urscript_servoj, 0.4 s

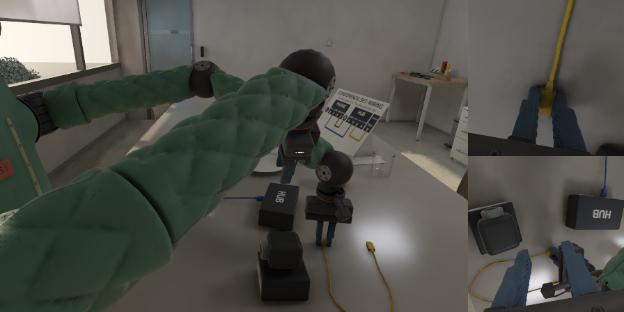R joints 98 44 -81 97 -67 84 -129, 801 -136 267, -3 42 -91, -6 90 42, 34. L joints 104 11 -121 69 114 -69 130, 942 -18 12, -1 1 -100, -99 16 1, 15. Torso joints 493. Base. Camera 696 -714 516, 1 93 -36, 100 0 1
servoj([1.7027, 0.7682, -1.4093, 1.6899, -1.1752, 1.4660, -2.2502]) # right
rq_move(176) # right
servoj([1.8107, 0.1983, -2.1190, 1.1977, 1.9889, -1.2124, 2.2732]) # left
rq_move(220) # left
set_torso([0.493])
set_base([0.000, 0.000, 0.0000])

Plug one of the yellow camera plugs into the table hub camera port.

servoj([1.6986, 0.7624, -1.4105, 1.6890, -1.1787, 1.4609, -2.2473]) # right
rq_move(255) # right
servoj([1.8520, 0.2401, -2.0956, 1.2935, 1.9713, -1.2251, 2.1985]) # left
rq_move(255) # left
set_base([0.000, 0.000, 0.0002])
